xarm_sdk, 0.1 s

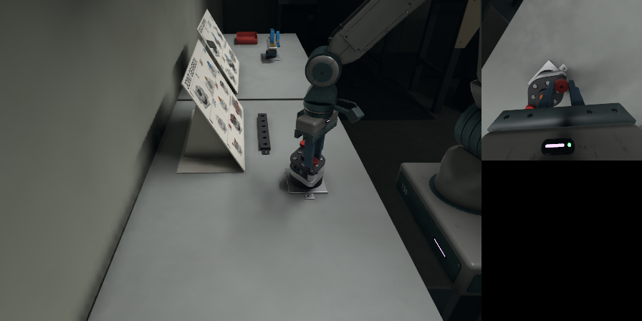R 421 -50 112, 0 0 -100, 63 77 0, 27. Camera 572 650 563, 2 -84 -55, -100 -2 -1
arm.set_servo_cartesian([420.6, -50.4, 111.8, 179.8, 0.0, 140.8])
arm.set_gripper_position(206)

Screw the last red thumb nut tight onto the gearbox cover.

arm.set_servo_cartesian([421.0, -49.4, 106.7, 179.8, 0.0, 140.8])
arm.set_gripper_position(5)
